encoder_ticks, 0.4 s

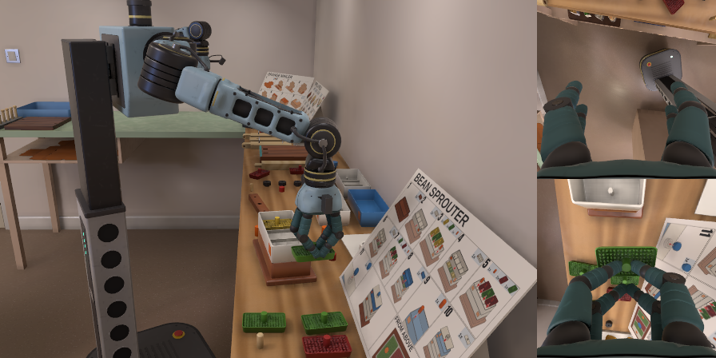R joints 88 117 -109 85 92 -69 -17, 194 -672 132, 0 -1 -100, 96 -27 0, 8, tips 19 -12 130, 19 12 131, -19 6 130, -19 -6 130. L joints 34 80 -19 133 94 -107 118, 342 308 302, 0 0 -100, -34 -94 -1, 112, tips 19 66 131, 19 -66 131, -19 -66 131, -19 66 131. Torso joints 826. Base. Camera -278 -1313 543, 46 82 -32, 87 -49 1
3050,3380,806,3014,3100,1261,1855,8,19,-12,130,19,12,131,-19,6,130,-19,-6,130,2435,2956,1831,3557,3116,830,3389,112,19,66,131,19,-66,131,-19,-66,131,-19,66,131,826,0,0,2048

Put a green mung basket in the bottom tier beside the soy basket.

3033,3471,864,3329,3020,1207,2107,0,19,-6,128,19,2,127,-19,-3,126,-19,3,126,2432,2958,1832,3557,3115,834,3388,112,19,66,131,19,-66,131,-19,-66,131,-19,66,131,827,0,0,2048
